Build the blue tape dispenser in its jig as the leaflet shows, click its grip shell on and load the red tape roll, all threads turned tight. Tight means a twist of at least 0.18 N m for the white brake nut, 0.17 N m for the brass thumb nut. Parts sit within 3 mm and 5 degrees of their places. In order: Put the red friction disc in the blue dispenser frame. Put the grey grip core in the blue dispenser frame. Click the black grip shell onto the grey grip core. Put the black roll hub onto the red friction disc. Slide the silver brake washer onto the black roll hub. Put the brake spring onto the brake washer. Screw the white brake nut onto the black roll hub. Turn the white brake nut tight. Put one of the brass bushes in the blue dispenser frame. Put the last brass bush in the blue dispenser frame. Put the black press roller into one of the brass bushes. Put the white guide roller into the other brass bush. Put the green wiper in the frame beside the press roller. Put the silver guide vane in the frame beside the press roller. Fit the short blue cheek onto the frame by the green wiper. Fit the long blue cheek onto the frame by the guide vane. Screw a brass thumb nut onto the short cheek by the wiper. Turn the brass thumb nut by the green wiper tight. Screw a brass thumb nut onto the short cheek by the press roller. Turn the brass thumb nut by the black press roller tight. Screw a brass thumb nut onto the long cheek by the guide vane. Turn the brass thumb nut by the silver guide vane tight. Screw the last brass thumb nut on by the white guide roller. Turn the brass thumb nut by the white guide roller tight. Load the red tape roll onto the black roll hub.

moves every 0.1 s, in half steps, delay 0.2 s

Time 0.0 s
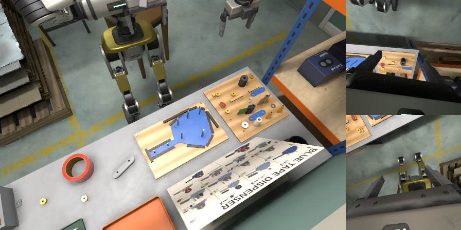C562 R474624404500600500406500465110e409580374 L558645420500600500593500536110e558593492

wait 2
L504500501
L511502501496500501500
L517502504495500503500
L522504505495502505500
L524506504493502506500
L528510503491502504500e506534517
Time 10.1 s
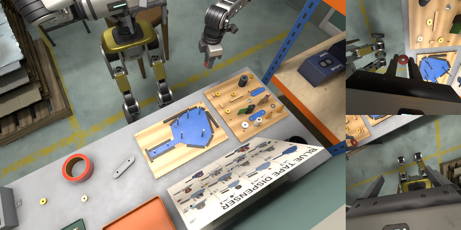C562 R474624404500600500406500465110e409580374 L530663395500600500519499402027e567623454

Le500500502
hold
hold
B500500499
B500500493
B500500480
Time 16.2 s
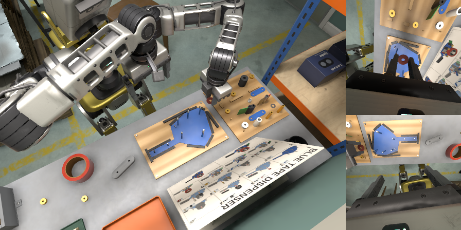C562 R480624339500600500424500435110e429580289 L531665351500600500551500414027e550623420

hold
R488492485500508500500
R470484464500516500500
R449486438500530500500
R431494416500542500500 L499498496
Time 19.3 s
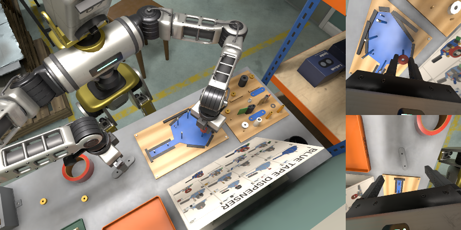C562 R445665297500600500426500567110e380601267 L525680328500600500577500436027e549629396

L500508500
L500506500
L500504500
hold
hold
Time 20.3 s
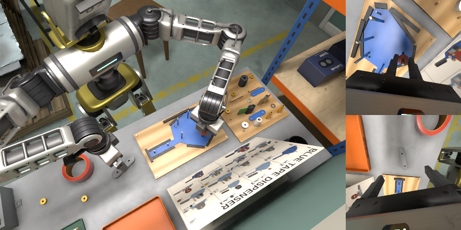C562 R445665297500600500426500567110e380601267 L525689328500600500577500436027e549633396

L500534502
L500518500
hold
L500500500
hold
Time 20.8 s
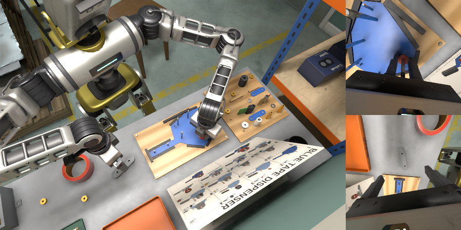C562 R445665297500600500426500567110e380601267 L525697328500600499577500436027e548637396

R500500500500500500460 L500500500500500500515
R500500500500500500460
R500500500500500500460
hold
hold
R500500500500500500466
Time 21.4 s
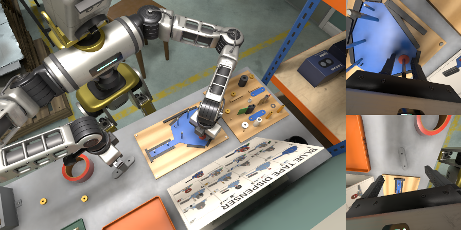C562 R445665297500600500426500567080e380601267 L524697328499600500577500436041e548637396

hold
hold
R500504498 L503496497
R500520498 L503480497
R500544500 L503456497
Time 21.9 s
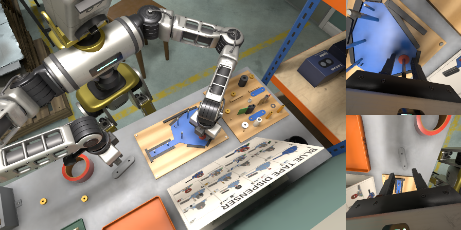C562 R445665297500600500426500567046e380601267 L524697328499600500577501436042e548637396

R500578500 L500426500e506460500
R500604500 L500404500
R500594500e520536489 L501392506
R500568500 L506396517
R500544500 L516420548
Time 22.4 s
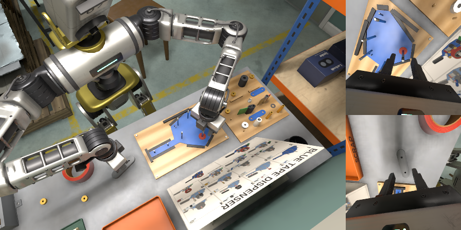C562 R445686297500600500426500567046e385610264 L525675328500600499577500436042e549627396

R500528500 L528450579
R500514502 L535478598
R500506502 L537496606502500500500
L537502606
R500502500 L537500606
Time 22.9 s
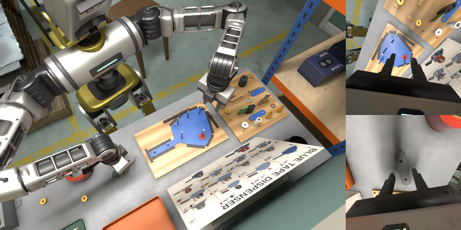C562 R445694297500600500426500567046e387614263 L532663350500600499577499436042e550623419

L537500606
L535502607
L534502603
L535502596
L526508572
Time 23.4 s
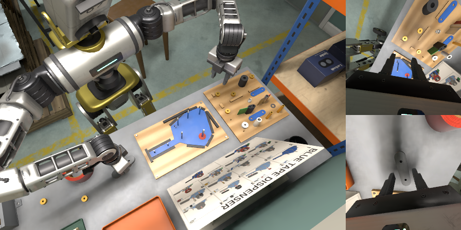C562 R445694297500600500426500567046e387614263 L542663379500600499577500436042e538623450

L516512546
L508510523
hold
hold
hold
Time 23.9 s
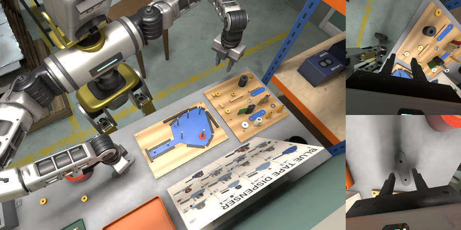C562 R445694297500600500426500567046e387614263 L547665391500600500577500436042e530622460

hold
R500512500
R500524500
R498526500
R500522500500502500500
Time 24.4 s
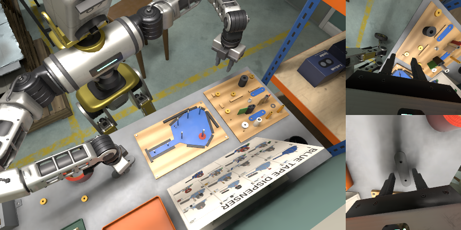C562 R445697297500600500426500567046e387615263 L547665391500600500577500436042e530622460

R500512500
R500504498
hold
hold
R500500500500500500477
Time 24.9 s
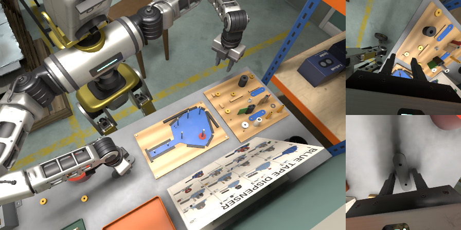C562 R445700297500600500427500568046e388617263 L547665390500600500577500436042e530622460

hold
hold
hold
R500496500
R500480500500500500493
R502458501500500500504
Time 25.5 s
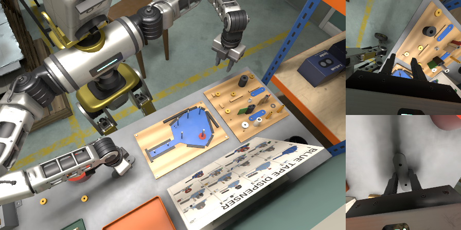C562 R445700297500600500427500568029e388617263 L547665390500600500577500436042e530622460

R509434504500502500500
R523418511500504502500e512452505
R552434526500512502500e555454507
R580462538500520500500
R596486544500526500500
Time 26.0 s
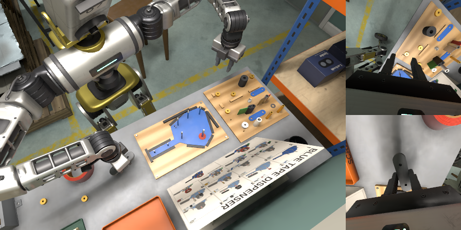C562 R449684299500600500429500570029e392607264 L546665390500600500577500436042e530622460

R598498545502526500500
R596502546500524500500
R589506542500522498500
R566514531500516498500e565506527
R539522517501508498500e540508519
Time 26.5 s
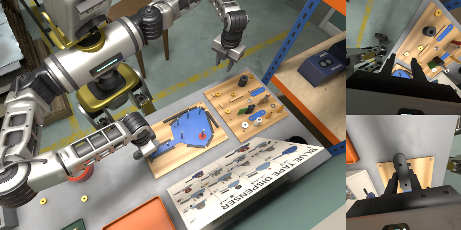C562 R475681311499600500447499584029e421607271 L547665390500600500577500436042e530622460

R516524506
R504522501
R500516500
R500510500
hold
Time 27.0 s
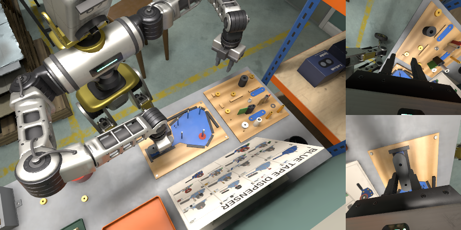C562 R482687314500600500451499587029e427609273 L547665390500600500577500436042e530622460

hold
hold
R500502498498502500500
R500506498
R500508500
R498510500
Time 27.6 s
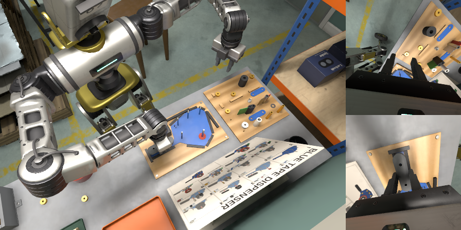C562 R482688314500600500452500588029e427610274 L547665390500600500577500436042e530622460

R500510500
R500510500
R500510500
R500508500
R500506500
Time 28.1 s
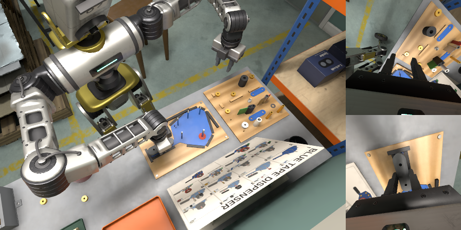C562 R482690314500600500452500588029e428611274 L547665390500600500577500436042e530622460

R500506500
R500506500
hold
hold
R500500500
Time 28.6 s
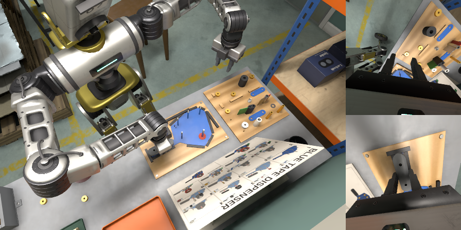C562 R482692314500600500452500588029e428612274 L547665390500600500577500436042e530622460

R500506500
R500512500498500500500
R500512500497500505500
R500510500496500507500
R500506500495500505500
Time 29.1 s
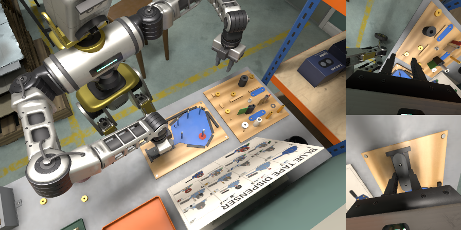C562 R482694314498600498452500588029e430613274 L547665390500600500577500436042e530622460

R500502500499500502500
hold
hold
R500500500500500500510
R500500500500500500509
